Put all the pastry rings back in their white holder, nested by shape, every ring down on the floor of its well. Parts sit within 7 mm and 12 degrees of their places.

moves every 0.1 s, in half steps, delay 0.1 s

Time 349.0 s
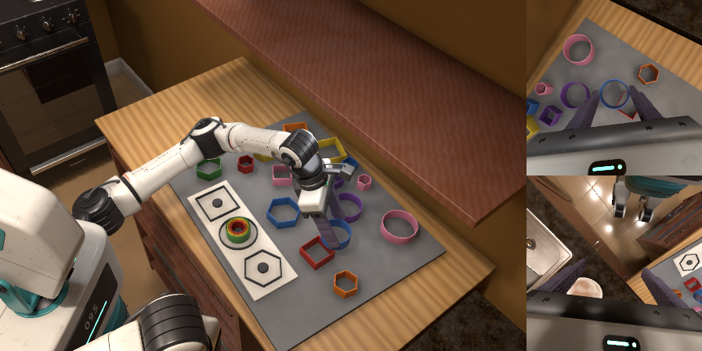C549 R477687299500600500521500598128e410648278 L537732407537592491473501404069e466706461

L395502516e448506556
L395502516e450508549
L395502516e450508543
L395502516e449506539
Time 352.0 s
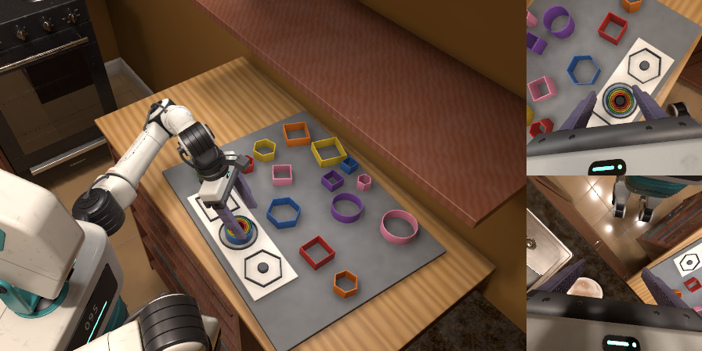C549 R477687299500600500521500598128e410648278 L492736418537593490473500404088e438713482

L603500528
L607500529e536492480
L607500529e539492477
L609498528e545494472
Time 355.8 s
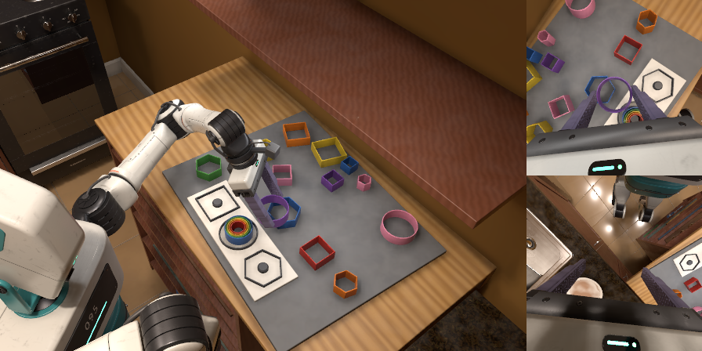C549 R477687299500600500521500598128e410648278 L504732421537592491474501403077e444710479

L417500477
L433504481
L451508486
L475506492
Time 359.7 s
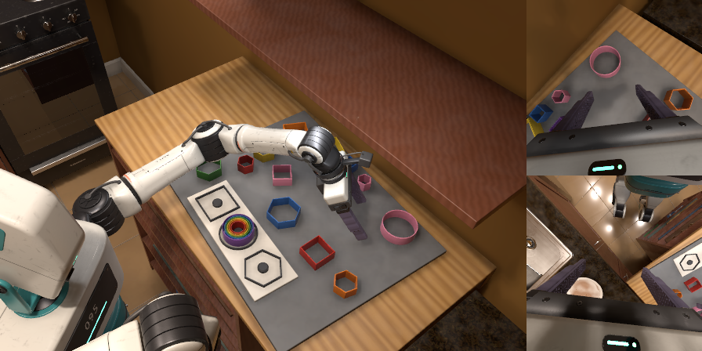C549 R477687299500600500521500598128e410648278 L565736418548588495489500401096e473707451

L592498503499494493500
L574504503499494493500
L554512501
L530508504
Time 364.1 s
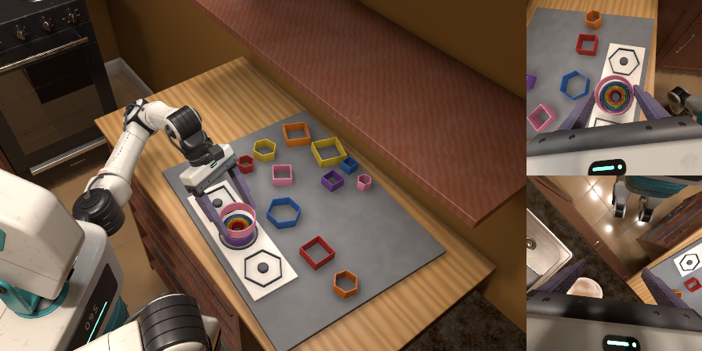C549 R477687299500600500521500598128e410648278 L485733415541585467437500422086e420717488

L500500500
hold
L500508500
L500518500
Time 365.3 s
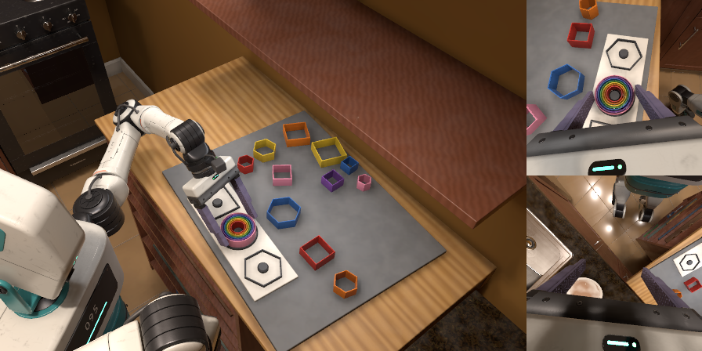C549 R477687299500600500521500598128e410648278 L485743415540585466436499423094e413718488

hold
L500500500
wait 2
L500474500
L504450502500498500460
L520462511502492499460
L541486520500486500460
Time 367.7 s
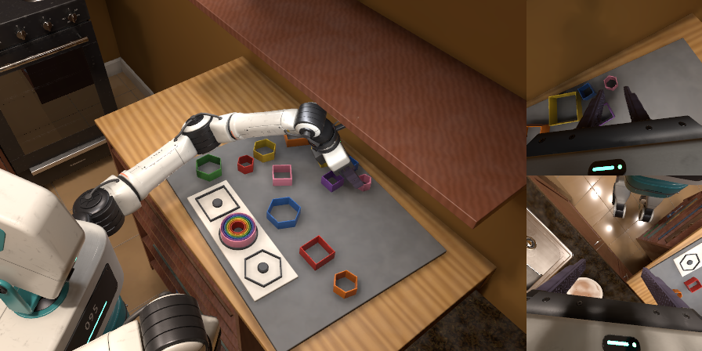C549 R477687299500600500521500598128e410648278 L563736453549586515530500405044e466709462

L526508515502490499500
hold
hold
L500500500
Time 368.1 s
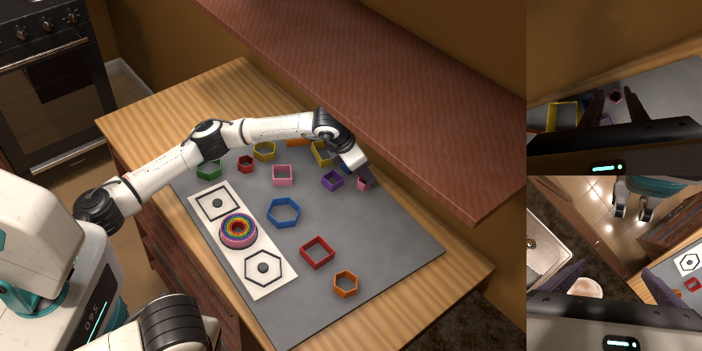C549 R477687299500600500521500598128e410648278 L568738455548586519536500407044e468709459

L502506499
L499528498
L499548498500500500487
L499538498
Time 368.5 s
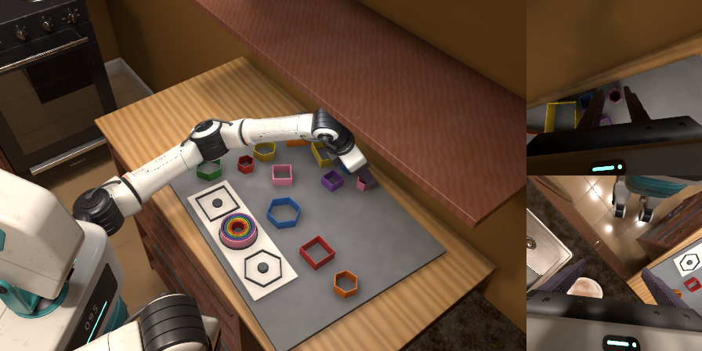C549 R477687298500600500521500598128e410648278 L568742455548585519536500407044e467712460

hold
L500502500
L500500500
hold
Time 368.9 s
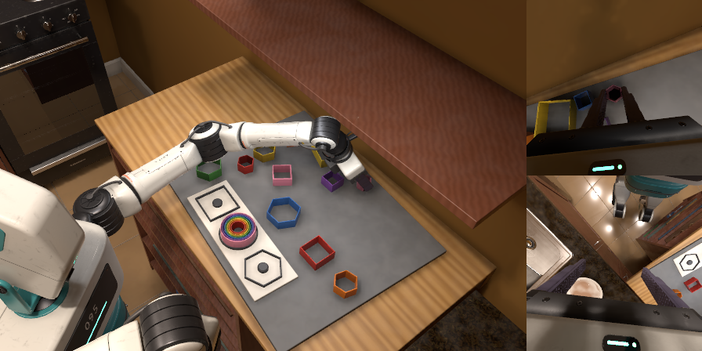C549 R477687299500600500521500598128e410648278 L567745455548585519536500407033e466713461

hold
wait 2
L500476500
L499452498
L488438486500504500500
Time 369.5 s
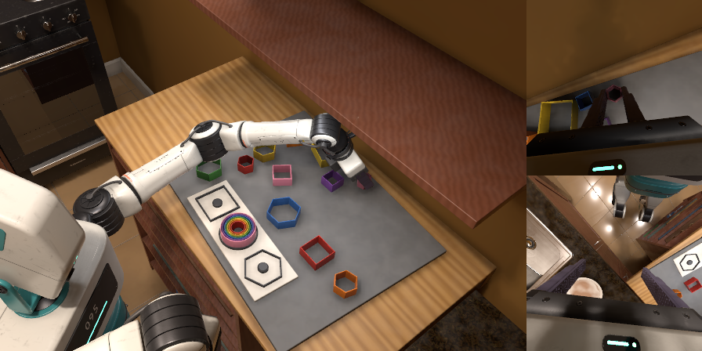C549 R477687299500600500521500598128e410648278 L567740455548585519536500407033e467710460

L473442475500508500500
L455464457500516500500
L438488440500524500500
L426500429500528500500e460508542
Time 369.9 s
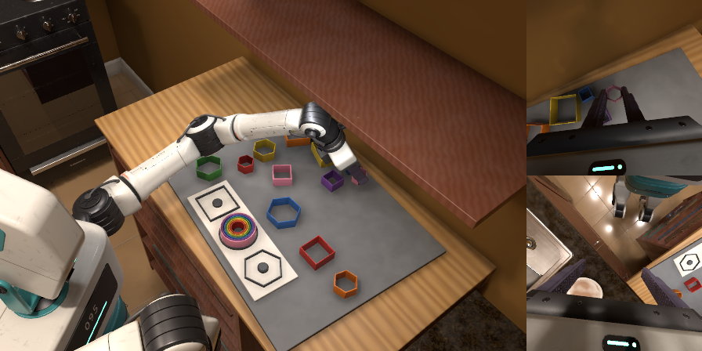C549 R477687299500600500521500598128e410648278 L558732446551585513525500403033e463709464

L422502425500530500500
L421502423498530501500
L421504423498530501500
L419502422500530503500
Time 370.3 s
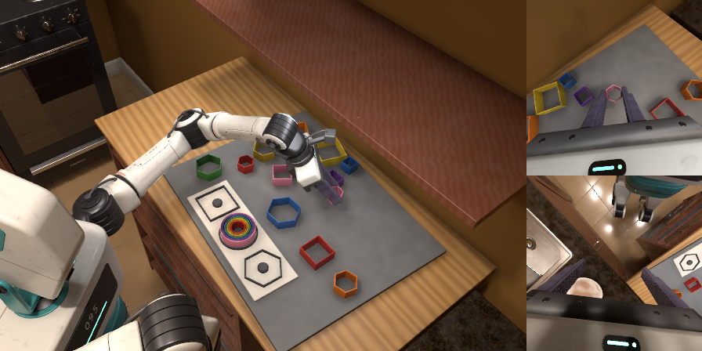C549 R477687299500600500521500598128e410648278 L541732429553584502502501400033e455711472

L419502422500530503500
L421502423497530503500
L421502423497532503500
L419500422500532503500
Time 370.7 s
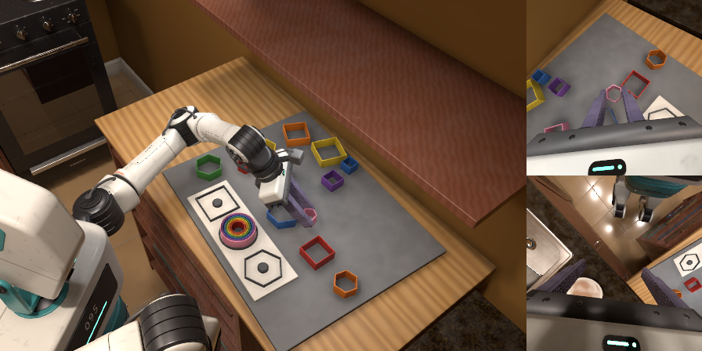C549 R477687299500600500521500598128e410648278 L525732414552585491483500402033e453711474

L419502422500530503500e498492501
L423502423498530501500e502488496
L430502431498528501500
L443504443500522503500
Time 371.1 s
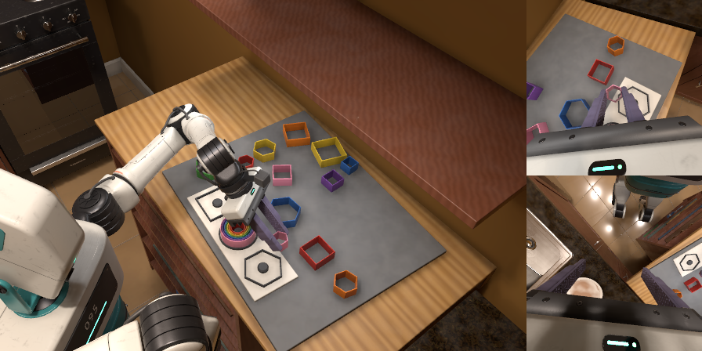C549 R477687299500600500522500598128e410648278 L506732396548585479459501409033e452710474

L459506459500516503500
L479506479
hold
hold
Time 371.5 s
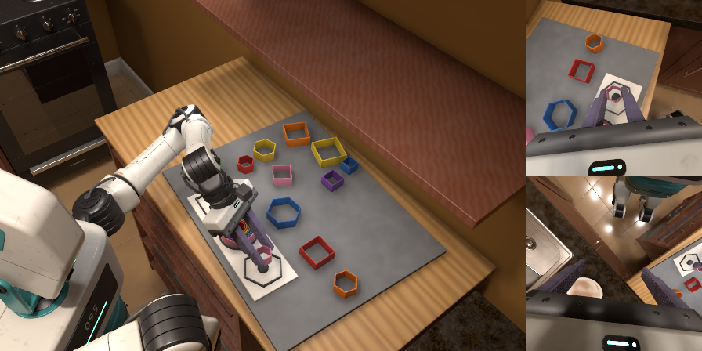C549 R477687299500600500521500598128e410648278 L501733391546585476453501412033e454709472

L500500500
L500502500
L498508501
L497516503500502500500
L498524501
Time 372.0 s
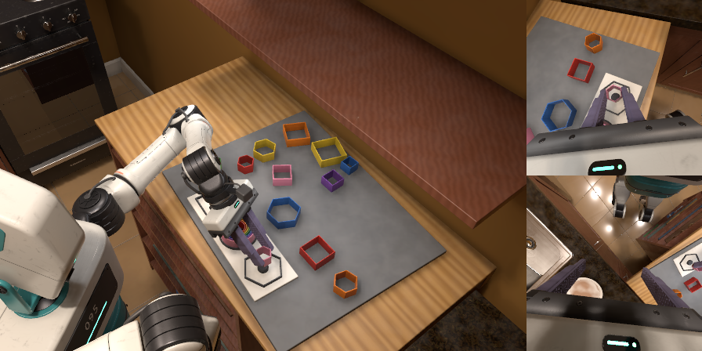C549 R477687299500600500521500598128e410648278 L500734391546585475452500412033e453710473

L500530500
L500534500
L498534501500500500509
L500522500
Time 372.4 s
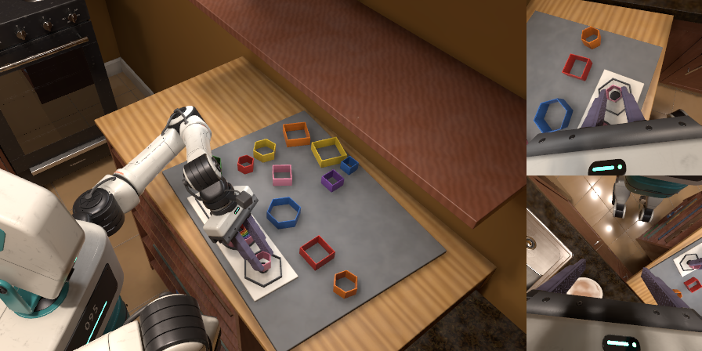C549 R477687299500600500521500598128e410648278 L500741391545586475452500412033e451713475

L500510500
hold
hold
hold
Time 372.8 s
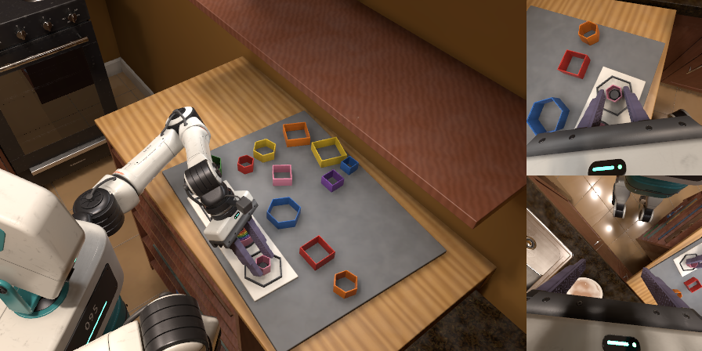C549 R477687299500600500521500598128e410648278 L500743391546585475452500412042e451713475

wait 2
L500472500
L500450503500500500510
L495464522
L494488548503502503500
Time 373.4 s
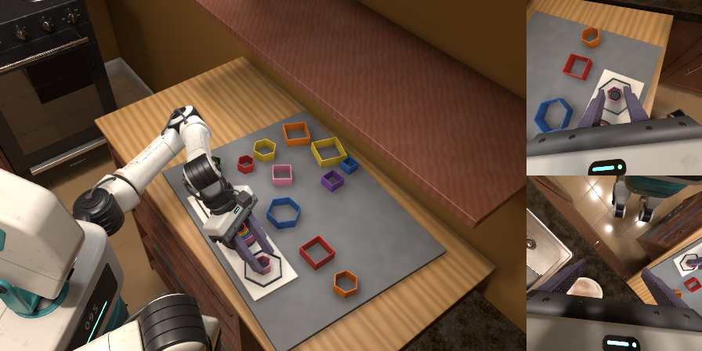C549 R477687299500600500521500598128e410648278 L500738391546585475452500412042e452712474

L490498574504504505500
L487502593502504506500
L485500602502506506500
L484500604504506505500
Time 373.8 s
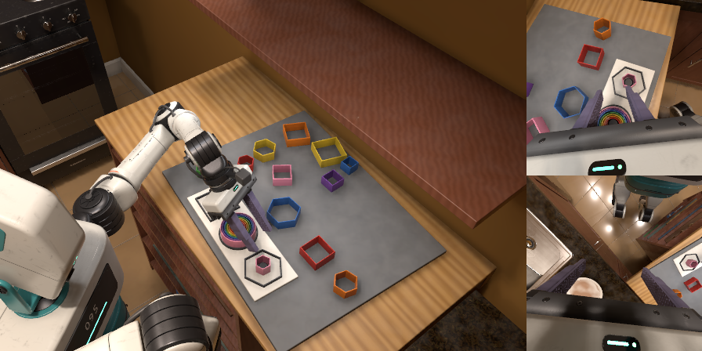C549 R477687299500600500521500598128e410648278 L498736409542587475449500414052e434715484

L485500605504504505500
L484502607505506506500
L484502607505506506500
L485500605505504506500e454510508
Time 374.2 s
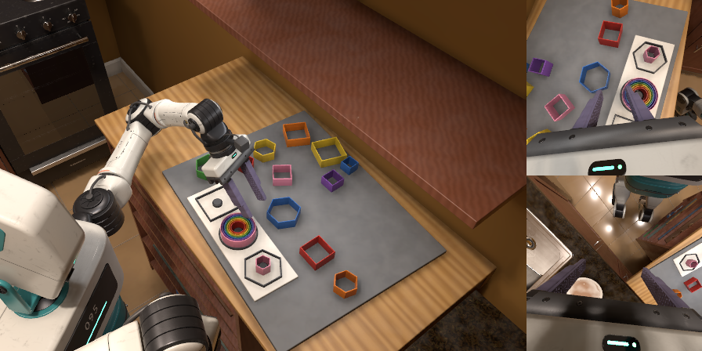C549 R477687299500600500521500598128e410648278 L494736433537589476445500416052e417717488

L485500605505504506500e461512504
L485500605504506505500e469508503
L487500601504506505500e476504502
L487502593505504506500e486502499
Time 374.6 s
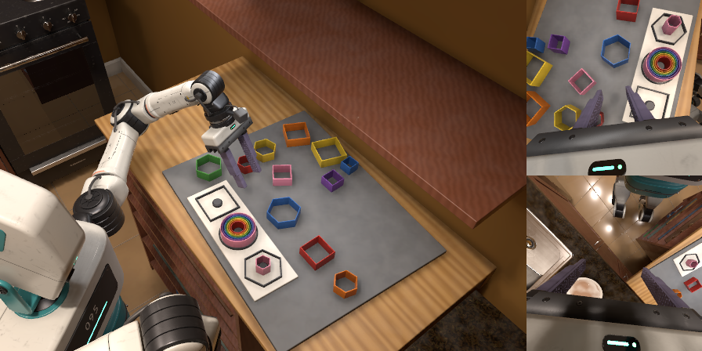C549 R477687299500600500521500598128e410648278 L491736456533591476442500419052e410719489

L490510574504504505500e489502499
L492514552504502502500e490504498
L495510528504500502500
L499504508
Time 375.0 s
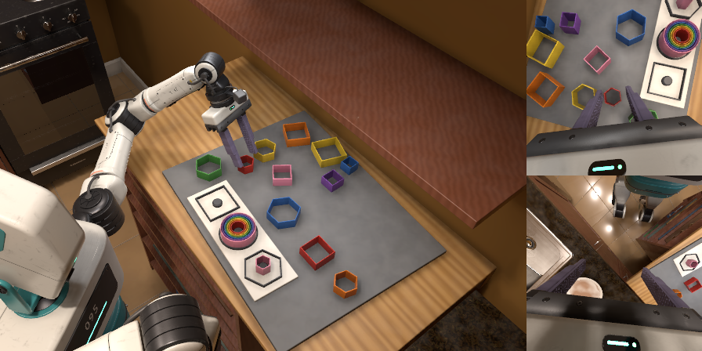C549 R477687299500600500521500598128e410648278 L489738470530593477439500420052e408719489

hold
hold
L500526500
L500550500500500500487
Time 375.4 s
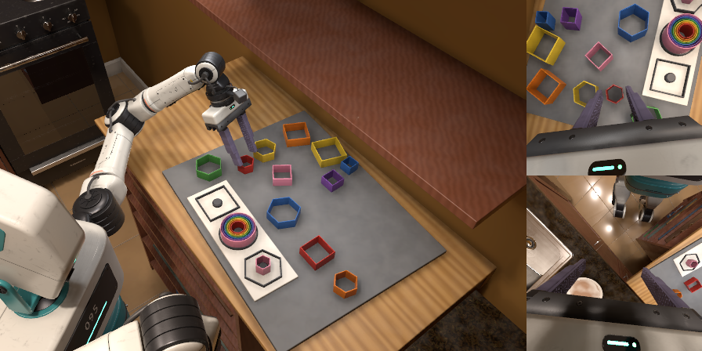C549 R477687299500600500521500598128e410648278 L489738471529593478440500420052e408719489

L500538500
L502514499
hold
hold
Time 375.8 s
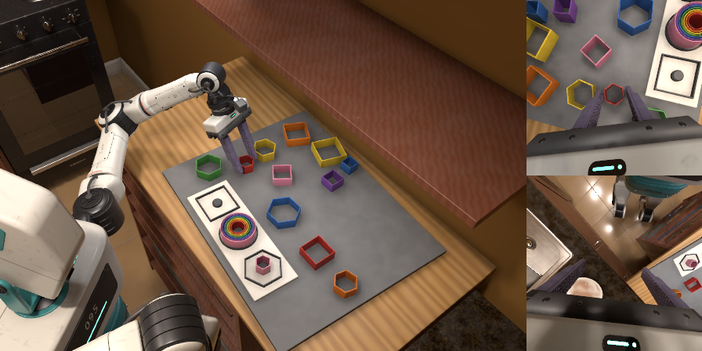C549 R477687299500600500521500598128e410648278 L489746471529593478440500420041e403720489

hold
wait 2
L500476500
L500452497
L503440485
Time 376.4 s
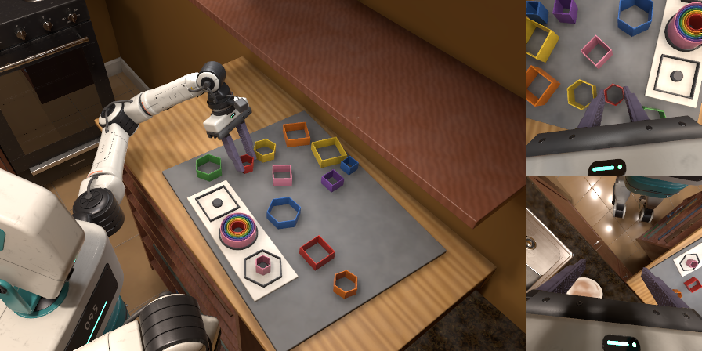C549 R477687299500600500521500598128e410648278 L489742471530593478440500420042e406719489

L505442466
L509464437500496500500
L512488410500494500500
L516500396500494500500
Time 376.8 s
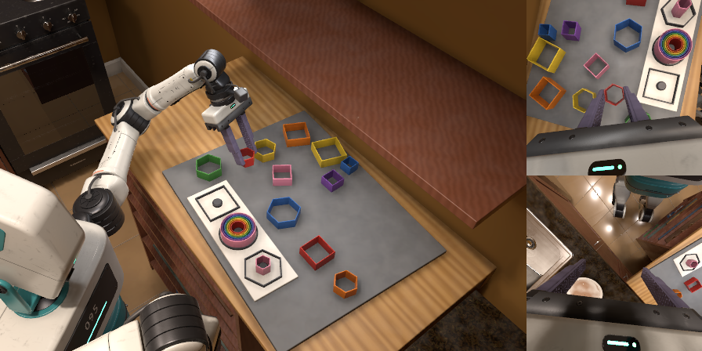C549 R477687299500600500521500598128e410648278 L490732463530593478441500420042e413718488

L515500392500496500500
L517500391498496501500
L517500391497494500500
L517500391497494500500
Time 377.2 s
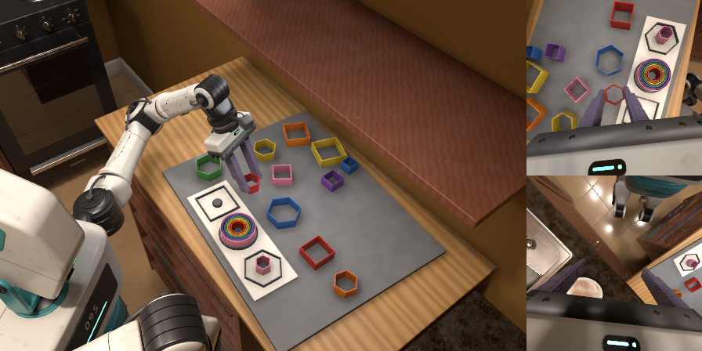C549 R477687299500600500521500598128e410648278 L493732440531593480444501417042e424716487

L517500391499494498500e582486469
L517500391500494500500e585476461
L515500392498494501500
L516500396497494500500
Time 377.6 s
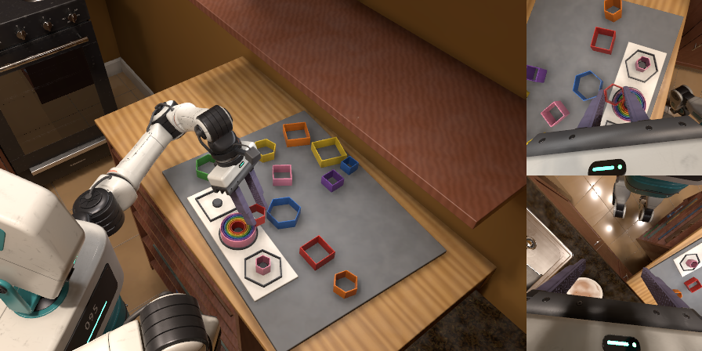C549 R477687299500600500521500598128e410648278 L497732415532593482448501415042e443712480

L514502403499496498500
L510504423499496498500
L508506445
L505504472
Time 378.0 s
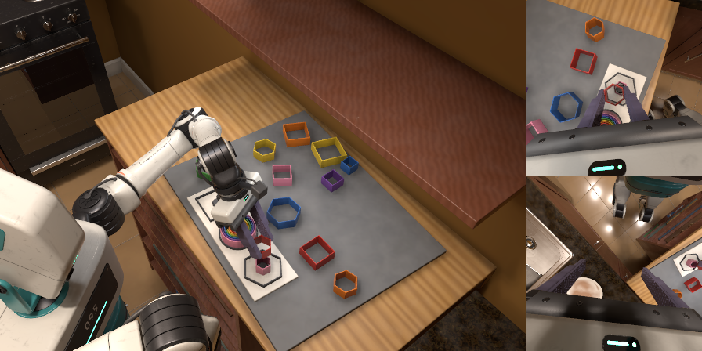C549 R477687298500600500521500598128e410648278 L500733393533593483452501412042e461708466

hold
hold
hold
L498510501
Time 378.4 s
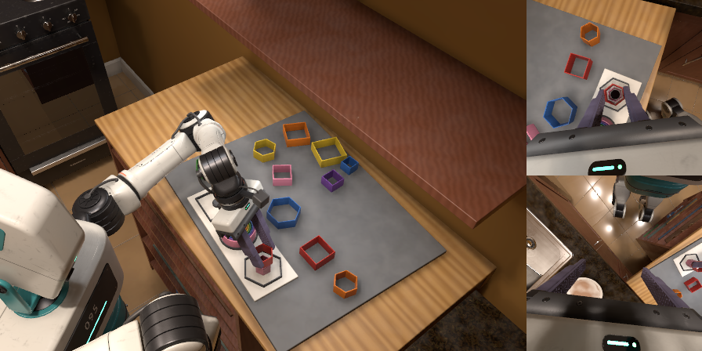C549 R477687299500600500521500598128e410648278 L500733391533593482452500412042e461708466

L498518501
L501524502500500503500
L501528502
L500534500500500500500
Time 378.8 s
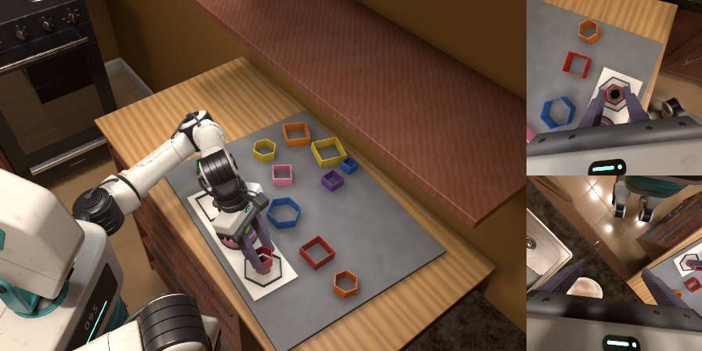C549 R477687299500600500521500598128e410648278 L500737391532593482452500412042e461710467

L500534500502500499509
L500522500
L500510500
hold
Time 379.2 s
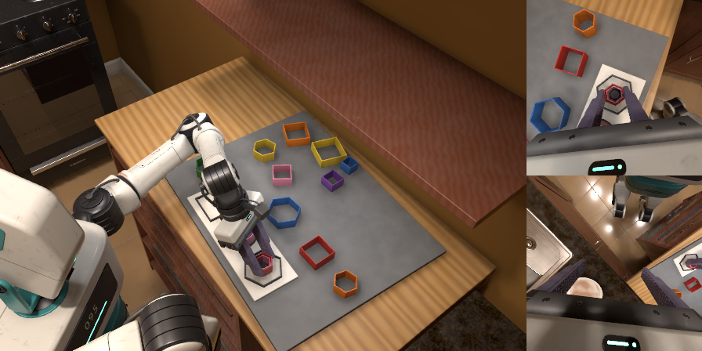C549 R477687299500600500521500598128e410648278 L500743391532593482452500412050e459712468

hold
hold
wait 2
L500472500
L503450500500500500510
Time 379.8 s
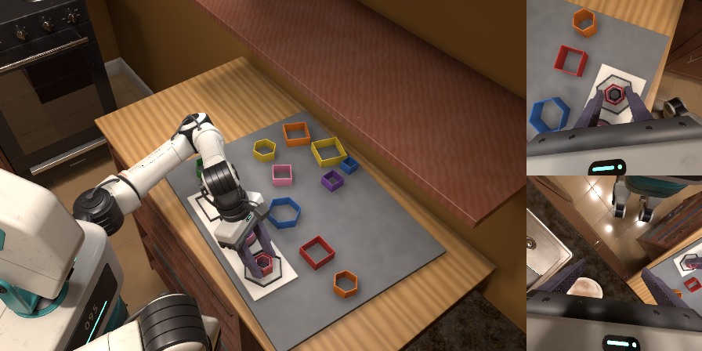C549 R477687299500600500521500598128e410648278 L500743391532593483452500412051e459712468

L519462494
L538486489500504500500
L559498486500506500500
L575500483500508500500e526494469
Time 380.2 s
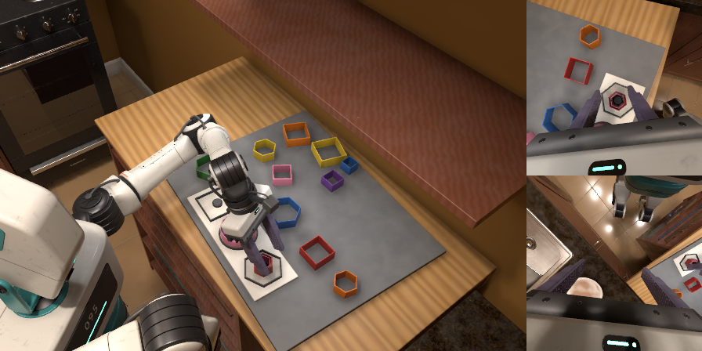C549 R477687299500600500521500598128e410648278 L506736389531593482450500413061e463710465

L584500478499510498500
L587500478499510498500
L587500478500508497500
L587500478500508497500
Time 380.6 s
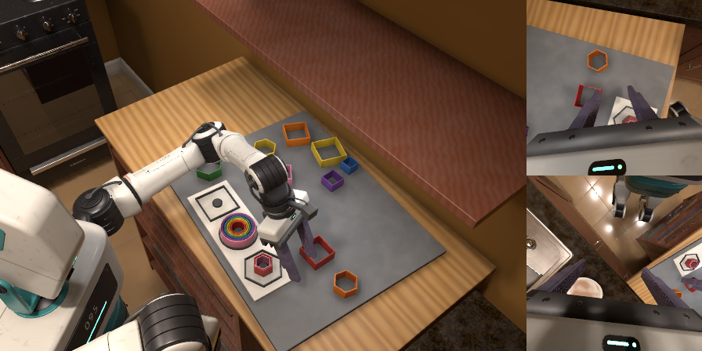C549 R477687299500600500521500598128e410648278 L527736384530593479444500417061e471709454

L582500479500510497500
L577502482500508497500
L562506486500506497500
L546512489500504497500
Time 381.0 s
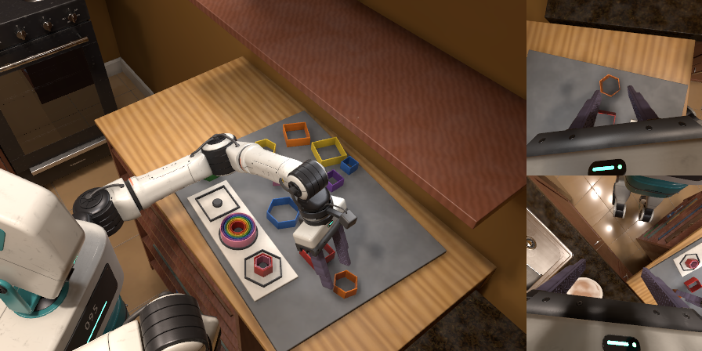C549 R477687299500600500521500598128e410648278 L542737381528593478439500421061e476708446

L525510495
L507504499499500498500
hold
hold
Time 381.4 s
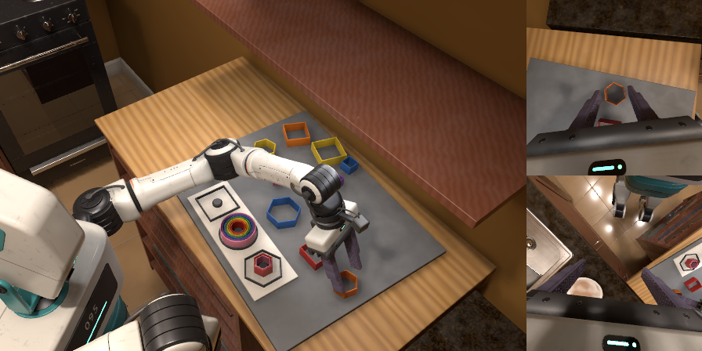C549 R477687299500600500521500598128e410648278 L546738380529593477438500422061e478708442

L500526497
L500548497500500500487
L500540500
L500516500
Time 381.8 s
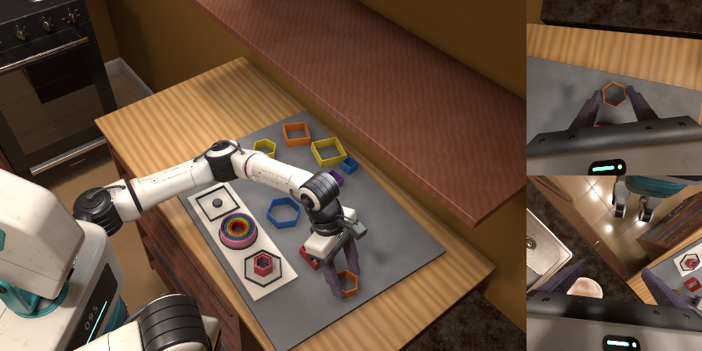C549 R477687299500600500521500598128e410648278 L546745379529593477438500422061e478712444

hold
hold
hold
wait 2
L500476500
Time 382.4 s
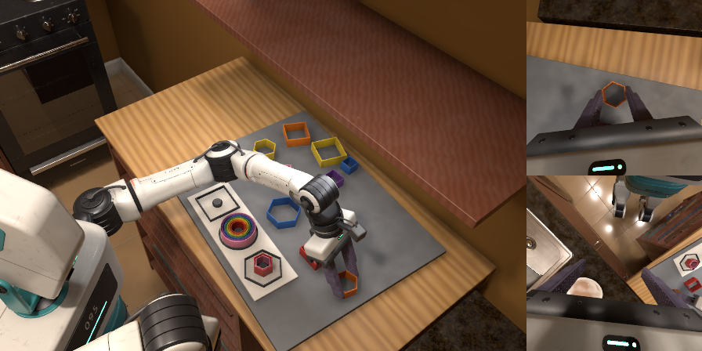C549 R477687299500600500521500598128e410648278 L546746379529593477438500422050e478712444

L498452501
L484438503
L470440508500498500500
L448462513500494500500
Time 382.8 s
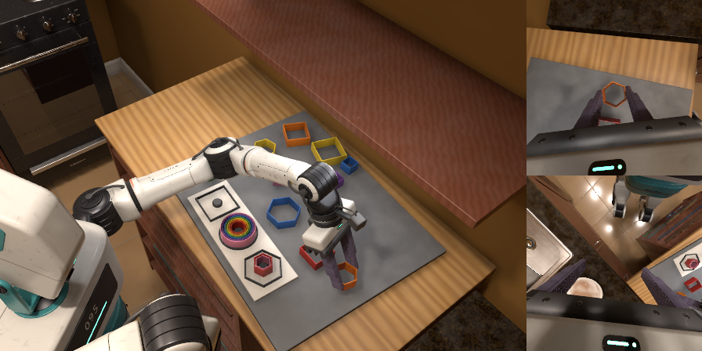C549 R477687298500600500521500598128e410648278 L543734380529593477438500421050e477707443

L428488517500492500500
L416500522500490500500
L412502523500490500500
L409504523500490503500
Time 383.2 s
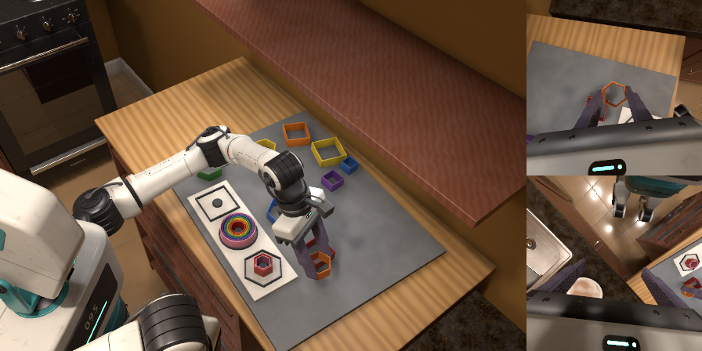C549 R477687299500600500521500598128e410648278 L528732384532593479443501418050e473707451

L410502522500490503500e465498546
L412502520500492503500
L418502521500492503500
L435504516500494503500
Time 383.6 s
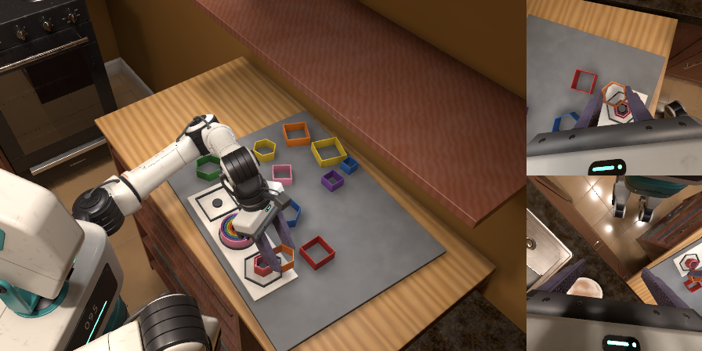C549 R477687299500600500521500598128e410648278 L507732390533592481450500413050e463708464

L454508511501496502500
L475508505
hold
L500500500500500503500
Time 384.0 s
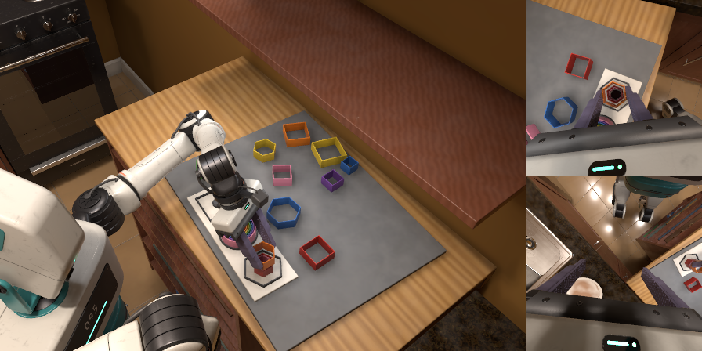C549 R477687299500600500521500598128e410648278 L500733391533593482452501412050e461708466

L500500500
L500502500
L500508500
L500518500498498501500
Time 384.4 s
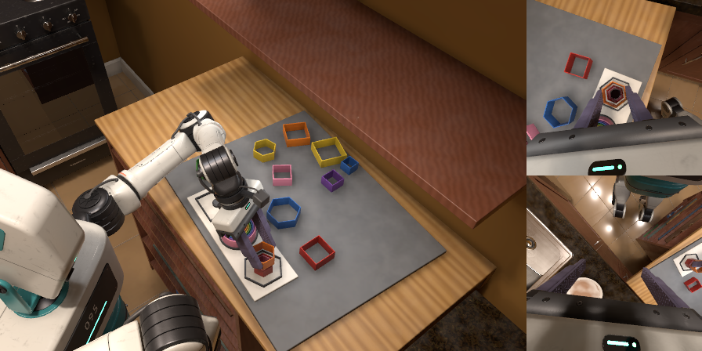C549 R477687299500600500521500598128e410648278 L500734391532593482452500412050e461708466

L500524500
L500528500500500500500
L502532499
L500534500500500500509
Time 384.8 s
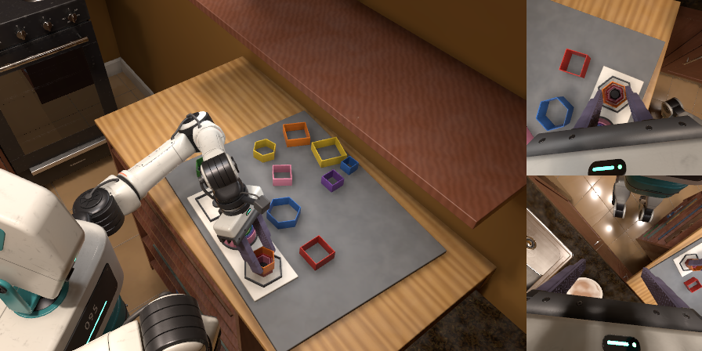C549 R477687299500600500521500598128e410648278 L500740391532593482452500412050e460711468

L500524500
L500510500
hold
hold
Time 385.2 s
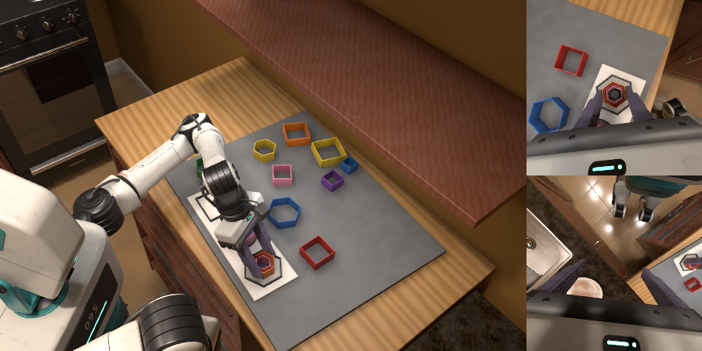C549 R477687299500600500521500598128e410648278 L500744391532593482452499412059e459712468

hold
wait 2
L500474500
L500450503500500500510
L500460521500502500500
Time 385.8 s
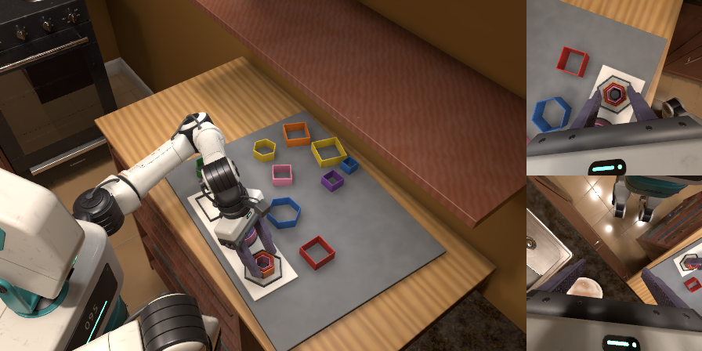C549 R477687299500600500521500598128e410648278 L500740391532593482452499412059e460712468

L499486548
L500498577500504500500
L503500595502506499500
L502500604500506500500
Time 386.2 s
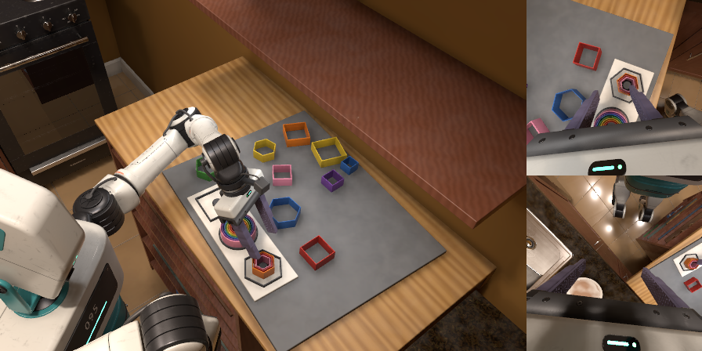C549 R477687299500600500521500598128e410648278 L501736404532593481450499413069e454712473

L502500607500506500500
L500500608502506499500
L500500608503506500500
L502500607501504502500
